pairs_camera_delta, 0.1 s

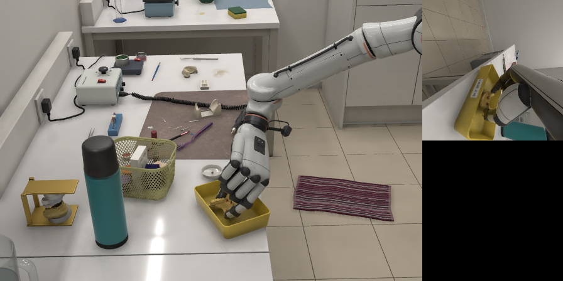R 39 154 1344, -57 77 28, 25 49 -83, 31, tips 21 30 177, 21 100 178, 9 64 90, -14 60 80, -31 60 72. Camera 851, -2 -86 -51

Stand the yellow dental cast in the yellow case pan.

position x=+1 y=+6 z=+3 rotation rx=+0.1 ry=+0.1 rz=+0.1 grip=-15 thumb thumb_x=+1 thumb_y=+15 thumb_z=-3 index index_x=+2 index_y=-15 index_z=-3 middle middle_x=+0 middle_y=+0 middle_z=+0 ring ring_x=+0 ring_y=+0 ring_z=+0 little little_x=+1 little_y=+0 little_z=+0
